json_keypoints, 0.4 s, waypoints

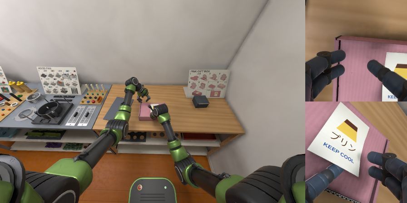R 641 -43 107, 72 -18 -67, 39 -69 61, 32, tips 0 -26 145, 12 24 146, -12 24 146. L 736 80 138, 14 0 -99, -1 -100 0, 30, tips 0 24 146, 12 -23 147, -12 -23 147. Base. Head 0 48. Camera 114 1 821, 67 0 -74, 0 -100 0
{"right": {"points": [554.3, -21.2, 187.1, 630.8, -24.9, 91.0, 651.3, -60.9, 123.0], "thumb": [0.0, -25.7, 145.4], "index": [11.5, 23.6, 146.4], "middle": [-11.5, 23.9, 146.5]}, "left": {"points": [719.9, 80.6, 257.0, 736.1, 55.4, 138.2, 736.6, 105.6, 138.2], "thumb": [0.0, 24.3, 145.7], "index": [11.5, -22.9, 147.0], "middle": [-11.5, -23.0, 147.0]}, "base": [0.0, 0.0, 0.000], "head": [0.001, 0.837]}

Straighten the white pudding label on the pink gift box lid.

{"right": {"points": [551.8, -20.8, 187.2, 628.1, -25.6, 91.1, 648.2, -61.8, 123.1], "thumb": [0.0, -25.5, 145.4], "index": [11.5, 23.9, 146.4], "middle": [-11.5, 24.0, 146.4]}, "left": {"points": [716.2, 59.5, 254.9, 728.7, 34.4, 135.6, 729.1, 84.5, 135.6], "thumb": [0.0, 24.2, 145.8], "index": [11.5, -22.8, 147.0], "middle": [-11.5, -22.9, 147.0]}, "head": [0.003, 0.838]}
